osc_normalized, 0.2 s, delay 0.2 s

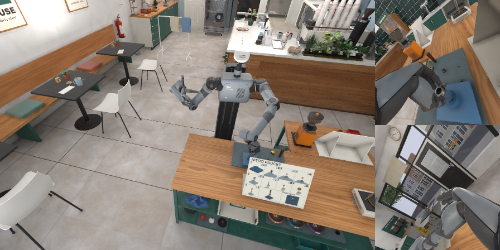R 418 -365 515, 42 91 1, 90 -42 -10, 96, tips 17 -13 122, 29 106 123, 6 107 125, -18 107 121. L 599 148 138, 1 0 -100, 28 -96 0, 28, tips 16 -25 123, 26 -69 125, 6 -69 124, -13 -40 66. Base. Camera 1649 -282 1315, -74 -8 -67, -11 99 0

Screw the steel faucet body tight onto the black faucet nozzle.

[0.000, 0.000, 0.000, 0.000, 0.000, 0.000, -1.00, 0.000, 0.000, 0.000, 0.000, 0.000, 0.000, 0.000, 0.000, 0.000, 0.000, 0.000, 0.000, 0.002, 0.001, 0.000, 0.000, 0.005, 0.350, 0.61, 0.000, 0.000, 0.000, 0.000, 0.000, 0.000, 0.000, 0.012, 0.000, 0.000, 0.000, 0.000, 0.000, 0.000, 0.000]
